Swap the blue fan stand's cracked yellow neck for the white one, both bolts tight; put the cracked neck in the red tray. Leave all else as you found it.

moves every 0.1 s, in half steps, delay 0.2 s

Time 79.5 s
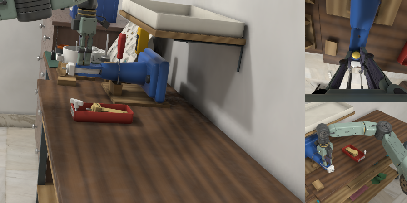C516 R451587664500600501541500409021e425535578

R500502500498580501500
R500502500500564500500
hold
R500500500500506500500
hold
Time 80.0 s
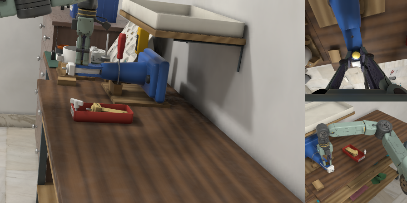C516 R451587664500600500504500400021e424533578

R499500498500502500517
hold
hold
hold
hold
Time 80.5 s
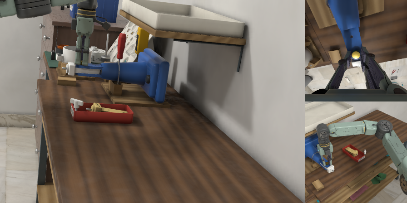C516 R451587664500600500503500400029e424533578

hold
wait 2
R501492502
R500478500500500500493
R500456500
R501442493500492500500
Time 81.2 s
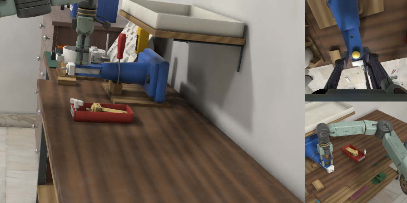C516 R451585664500600500503500400038e424533578

R505448463500464500500
R511464428502434499500
R515480406503416496500
R513494402503408496500
R510506401501406497500
